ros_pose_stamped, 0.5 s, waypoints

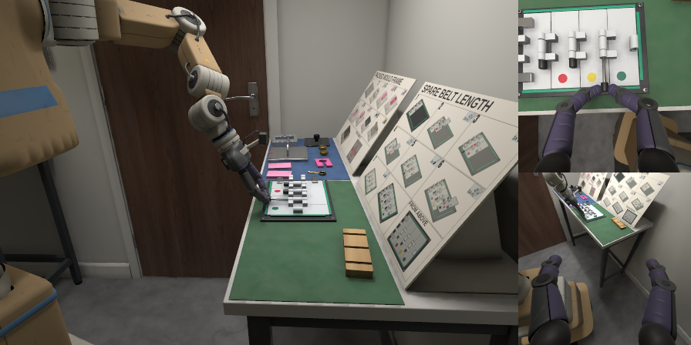R 313 -99 242, 27 85 -46, 96 -29 4, 126, tips 0 -74 146, 0 74 147. L 326 471 27, 48 16 -86, 32 -95 0, 6, tips 0 12 145, 0 -11 146. Camera 623 -168 347, -41 84 -34, 91 42 -6
right_pose: {position: {x: 0.3132, y: -0.0991, z: 0.2422}, orientation: {x: -0.680, y: -0.516, z: -0.428, w: 0.298}}
right_gripper: {position: 0.1261}
right_thumb: {thumb_x: 0.0000, thumb_y: -0.0744, thumb_z: 0.1461}
right_index: {index_x: 0.0000, index_y: 0.0736, index_z: 0.1467}
left_pose: {position: {x: 0.3261, y: 0.4713, z: 0.0267}, orientation: {x: -0.953, y: -0.156, z: -0.257, w: 0.042}}
left_gripper: {position: 0.0065}
left_thumb: {thumb_x: 0.0000, thumb_y: 0.0122, thumb_z: 0.1453}
left_index: {index_x: 0.0000, index_y: -0.0108, index_z: 0.1459}

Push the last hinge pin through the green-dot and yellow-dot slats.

right_pose: {position: {x: 0.3133, y: -0.0990, z: 0.2422}, orientation: {x: -0.679, y: -0.515, z: -0.428, w: 0.299}}
left_pose: {position: {x: 0.3385, y: 0.4767, z: 0.0261}, orientation: {x: -0.946, y: -0.157, z: -0.279, w: 0.046}}
left_gripper: {position: 0.0000}
left_thumb: {thumb_x: 0.0000, thumb_y: 0.0053, thumb_z: 0.1424}
left_index: {index_x: 0.0000, index_y: -0.0009, index_z: 0.1419}
